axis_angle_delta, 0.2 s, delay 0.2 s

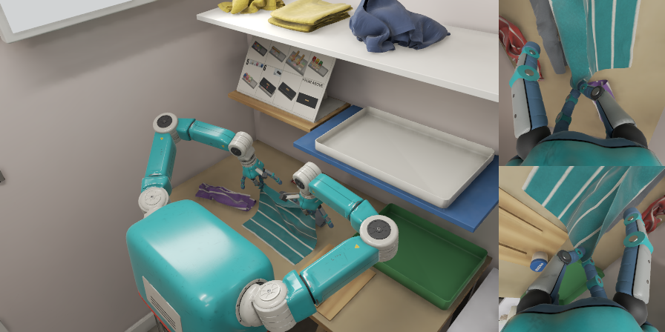R 464 -51 176, 27 14 -95, 96 -4 27, 0, tips 0 -2 124, 76 0 122, 0 6 128, -83 0 119. L 456 195 169, 27 -10 -96, -79 -59 -16, 0, tips 0 0 124, 76 0 122, 0 -9 125, -75 0 122. Base. Camera -340 -722 1153, 51 62 -59, 73 -68 -8

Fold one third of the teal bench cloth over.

right position: 0.2 0.1 -0.1; rotation: -0.65 -0.76 0.11 0.8; thumb: 0.0 2.0 -1.4; index: 0.0 0.0 0.0; middle: 0.0 -3.4 -2.3; ring: -0.2 0.0 -0.1
left position: 0.2 0.0 -0.2; rotation: -0.13 -0.96 0.24 0.3; thumb: 0.0 -1.9 -1.3; index: 0.0 0.0 0.0; middle: 0.0 3.0 -2.2; ring: 0.0 0.0 0.0
